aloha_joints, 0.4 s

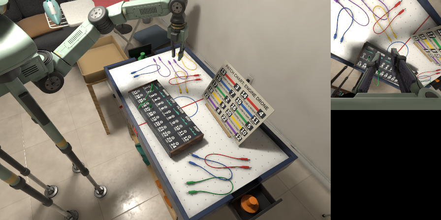R joints -1 114 89 59 68 102 -76, 749 -329 1021, 0 -4 -100, 26 -97 3, 26. Torso joints 604. Base. Camera 54 -855 1660, 47 41 -78, 66 -75 0
[-0.010, 1.998, 1.550, 1.031, 1.186, 1.773, -1.335, 0.21, 0.604, 0.000, 0.000, 0.000]

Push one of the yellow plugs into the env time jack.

[0.151, 1.886, 1.694, 0.839, 1.249, 1.681, -1.722, 0.21, 0.604, 0.000, 0.000, 0.000]
